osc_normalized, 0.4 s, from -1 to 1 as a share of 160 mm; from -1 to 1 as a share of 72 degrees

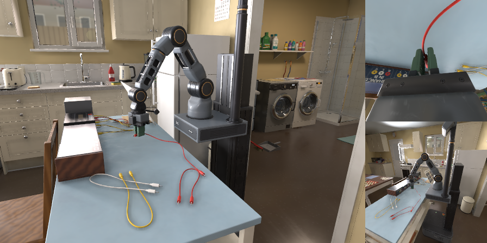R 436 71 98, -1 1 -100, -40 91 1, 11. Base. Camera 704 1126 472, -41 -87 -28, -90 43 1

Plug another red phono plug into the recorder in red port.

[0.275, -0.630, -0.039, -0.002, 0.002, -0.134, 0.99, 0.000, 0.000, 0.000]
